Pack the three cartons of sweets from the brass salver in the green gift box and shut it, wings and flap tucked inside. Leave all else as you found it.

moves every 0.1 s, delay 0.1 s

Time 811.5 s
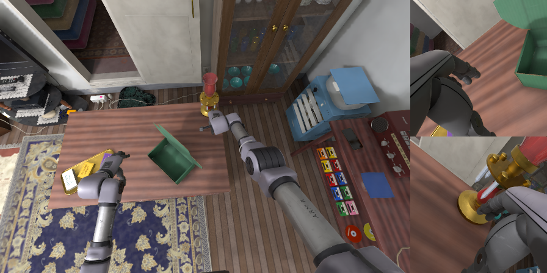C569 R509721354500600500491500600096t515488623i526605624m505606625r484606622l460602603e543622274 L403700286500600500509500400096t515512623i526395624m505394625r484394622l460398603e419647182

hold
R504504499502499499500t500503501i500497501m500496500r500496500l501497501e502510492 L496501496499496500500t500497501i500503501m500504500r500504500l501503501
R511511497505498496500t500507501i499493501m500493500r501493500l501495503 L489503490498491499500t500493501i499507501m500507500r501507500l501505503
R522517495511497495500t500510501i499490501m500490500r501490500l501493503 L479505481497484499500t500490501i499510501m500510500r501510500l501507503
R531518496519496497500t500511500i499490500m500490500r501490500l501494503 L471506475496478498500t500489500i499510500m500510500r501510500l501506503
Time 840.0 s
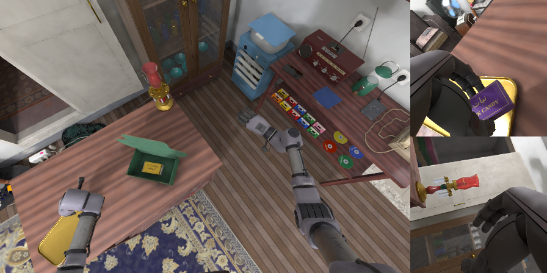C569 R553685346469550581418443504049t515514624i523579625m505579625r486579622l465580609e588642234 L359709247500600499599500515041t515482624i523426626m505426625r487426622l467431609e410636177

L546483529500536498500
L546486528500535498500
L547487529500536499500
L548490529501536499500
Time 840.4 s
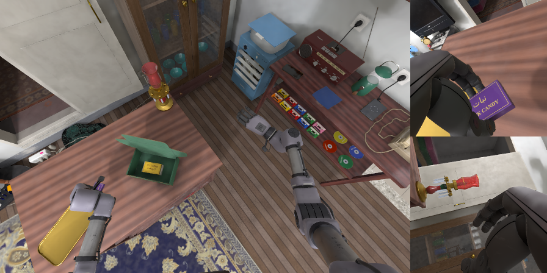C569 R553685346469550581418443504049t515514624i523579625m505579625r486579622l465580609e588642234 L378702259501600498594498465041t515482624i523426626m505426625r487426622l467431609e417638172

L548491528501536499500
L549493528501536499500
L550495528500536499500
L549499527500535499500
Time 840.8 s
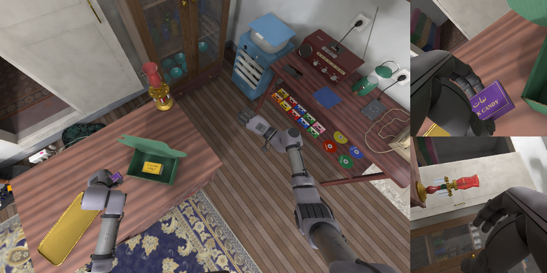C569 R553685346469550581418443504049t515514624i523579625m505579625r486579622l465580609e588642234 L398697271500600498564498423041t515482624i523426626m505426625r487426622l467431609e428643173

L549502526501535499500
L545506523501533499500
L543508522501531499500
L537510518501527498500
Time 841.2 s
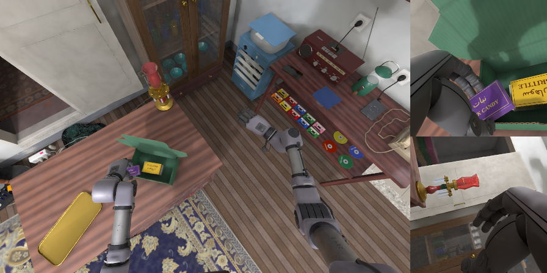C569 R553685346469550581418443504049t515514624i523579625m505579625r486579622l465580609e588642234 L417698281499600498519498402041t515482624i523426626m505426625r487426622l467431609e439647179

L530511514501522498500
L524509511501518499500
L518507508500513499500
L510503505500507499500
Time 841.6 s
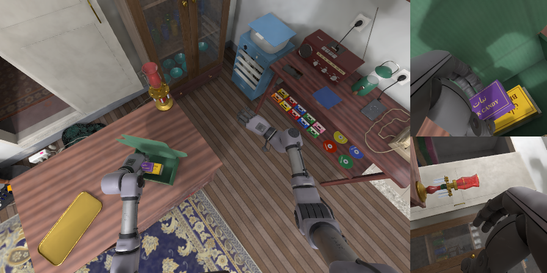C569 R553685346469550581418443504049t515514624i523579625m505579625r486579622l465580609e588642234 L431702288499600500486500401041t515482624i523426626m505426625r487426622l467431609e445649186

hold
Lt501493499i500505499
hold
L500502500
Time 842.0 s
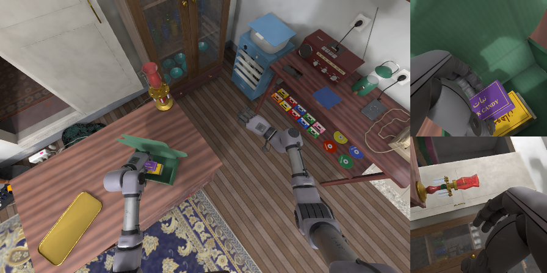C569 R553685346469550581418443504049t515514624i523579625m505579625r486579622l465580609e588642234 L433703289500600500479500402041t515482624i523426626m505426625r487426622l467431609e446649188

L500510499
L500518499
L500522500
L500522501
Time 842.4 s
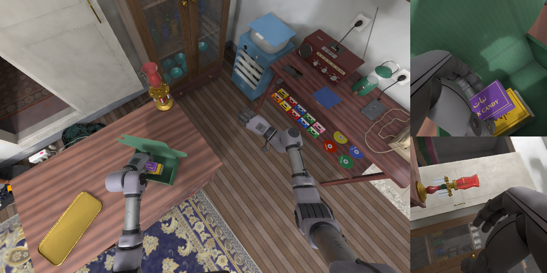C569 R553685346469550581418443504049t515514624i523579625m505579625r486579622l465580609e588642234 L433707289500600500480500402041t515483624i523427625m505426625r487427622l467431609e446649188

L500518500
L500513499
hold
L500502500
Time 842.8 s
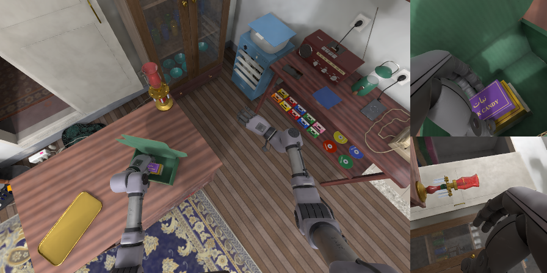C569 R553685346469550581418443504049t515514624i523579625m505579625r486579622l465580609e588642234 L433714289500600500480500402041t515483624i523427625m505426625r487427622l467431609e446649189

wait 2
L500502500t500496500i500502500m500501500
Lt500499500i500500501m500501500r500501500
Lt500501500i500499500m500499500r500499500l500499500
L500498499
L500490499t500501500i500499499m500498500r500498500l500498500
L500479500t500501500i500498500m500498500r500498500l500498500
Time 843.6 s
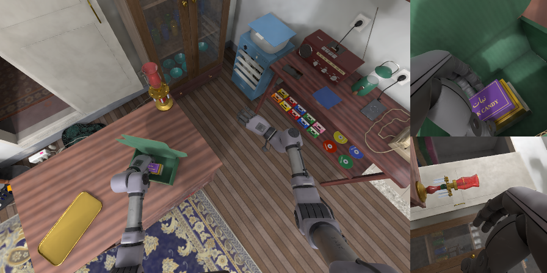C569 R553685346469550581418443504049t515514624i523579625m505579625r486579622l465580609e588642234 L433715289500600500480500402044t515484624i523426626m505425625r487426622l467430609e446649190

L499466499501500500500t500505500i500495500m500495500r500495500l499495500
L499456497503501499500t500508500i501491500m500491500r499490500l498489500
L497446493507502498500t500508500i501490500m500490500r499489500l497485500
L496439491510504497500
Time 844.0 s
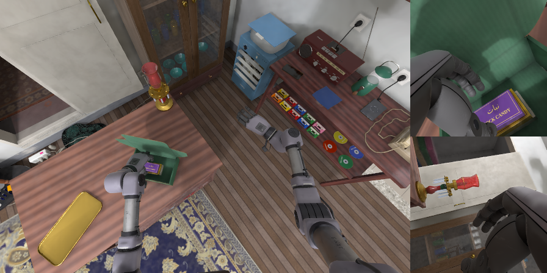C569 R553685346469550581418443504049t515514624i523579625m505579625r486579622l465580609e588642234 L433702288500600502479502402054t515489624i523420625m505420625r486420622l466424610e445649186

L497437492512505497500t500502500
L499436497514507496500
L502437503514508495500
L504438509515508495500
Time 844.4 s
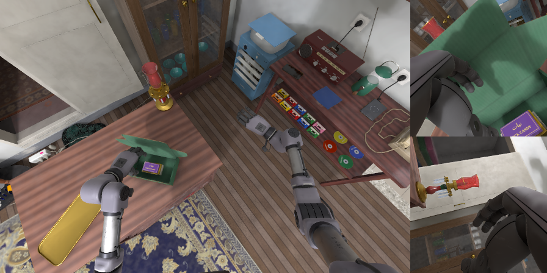C569 R553685346469550581418443504049t515514624i523579625m505579625r486579622l465580609e588642234 L432676286505598519473519406065t515494624i524414625m505413625r486413622l463413610e431644176

L508443521515509495500
L512451533514510494500
L516460546514510493500
L519471551512509493500
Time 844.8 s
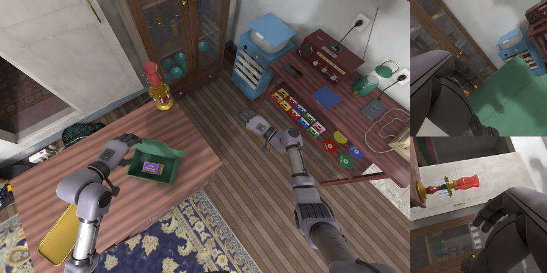C569 R553685346469550581418443504049t515514624i523579625m505579625r486579622l465580609e588642234 L436651295515592537463540416065t515494624i524413625m505413625r486413622l463413610e416640180

L523480555511509493500
L524487557510509493500
L522493553509508494500
L521496549507507495500
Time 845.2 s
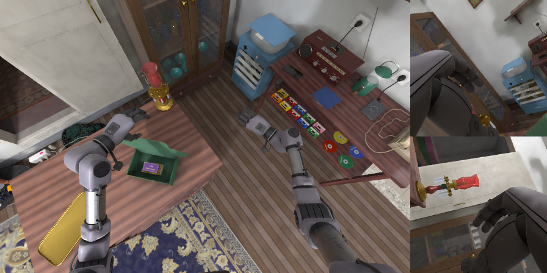C569 R553685346469550581418443504049t515514624i523579625m505579625r486579622l465580609e588642234 L445642317529583548458556429065t515494624i524413625m505413625r486413622l463413610e425645203

L518499541506506497500
L516500534505505498500
L512501525503503498500
L509501518502502498500
